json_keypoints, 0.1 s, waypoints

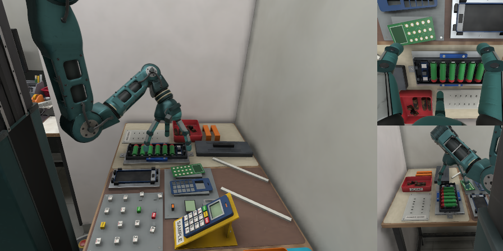R 333 92 73, -1 -14 -99, -84 54 -7, 148, tips 0 -84 152, 72 42 153, -73 42 152. Base. Camera 280 -575 496, 17 87 -46, 99 -16 5
{"arm": {"points": [334.6, 109.1, 191.5, 403.5, 46.5, 78.5, 263.1, 137.6, 67.0], "thumb": [0.0, -83.9, 152.3], "index": [72.4, 41.8, 152.9], "middle": [-73.3, 42.3, 152.4]}, "base": [0.0, 0.0, 0.000]}

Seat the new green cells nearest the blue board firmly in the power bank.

{"arm": {"points": [333.4, 108.5, 193.6, 404.3, 47.8, 80.8, 262.3, 136.4, 68.7], "thumb": [0.0, -80.9, 152.3], "index": [70.4, 40.8, 151.9], "middle": [-70.3, 40.3, 152.4]}, "base": [0.1, 0.0, 0.000]}
